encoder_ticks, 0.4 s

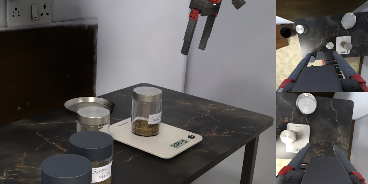R joints -11 10 33 25 65 -37 18, 600 -249 963, 22 -2 -98, 0 -100 2, 80. L joints 33 35 -21 2 12 -37 12, 696 172 1148, 0 0 -100, 0 -100 0, 80. Torso joints 782. Camera 39 737 1180, 57 -76 -30, -79 -61 6
1921,2157,2426,2329,2793,1630,2254,80,2421,2450,1809,2076,2180,1625,2190,80,782

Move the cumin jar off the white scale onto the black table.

1969,2099,2383,2423,2694,1658,2521,80,2421,2448,1808,2078,2175,1624,2191,80,783
